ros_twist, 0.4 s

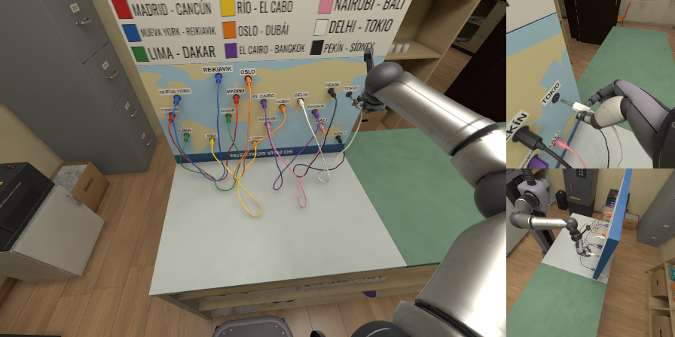R 652 -392 276, 69 19 -69, 1 -97 -26, 3, tips 13 28 104, 13 50 105, 5 38 53, -9 36 47. Base. Head -6 49. Camera 129 -10 609, 66 -6 -75, -10 -99 0

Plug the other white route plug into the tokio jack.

twist: {linear: {x: 0.024, y: 0.002, z: 0.002}, angular: {x: 0.00, y: 0.01, z: 0.02}}
gripper: {position: 0.000}
thumb: {thumb_x: 0.000, thumb_y: 0.000, thumb_z: 0.000}
index: {index_x: 0.000, index_y: 0.000, index_z: 0.000}
middle: {middle_x: 0.000, middle_y: 0.000, middle_z: 0.000}
ring: {ring_x: 0.000, ring_y: 0.000, ring_z: 0.000}
cmd_vel: {linear: {x: 0.000, y: 0.000}, angular: {z: 0.000}}
head: {pan: 0.00, tilt: 0.00}
